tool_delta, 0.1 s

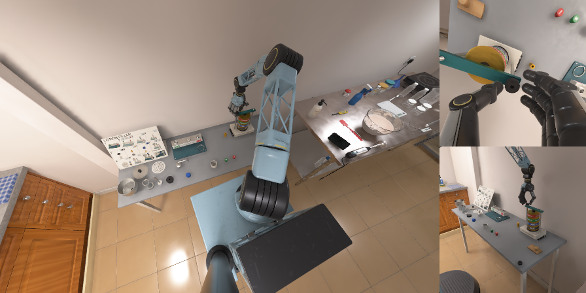R 149 910 914, 0 100 0, -80 0 -60, 38, tips 0 -32 175, 30 29 178, 0 29 178, -30 29 178. Camera 1201, 0 85 52, 100 0 0

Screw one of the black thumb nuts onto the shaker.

R500500500500500451500t500500500i500500500m500500500r500500500
